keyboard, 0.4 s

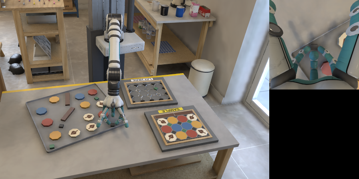R -57 938 1019, 1 91 -40, -62 32 72, 90, tips 0 -119 127, 111 -36 130, 12 16 147, 12 -17 93, -19 -6 147. Base. Camera 969, 4 58 82, 100 -6 0

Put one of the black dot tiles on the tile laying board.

> x4 middle -2 -3 0 little 3 1 0
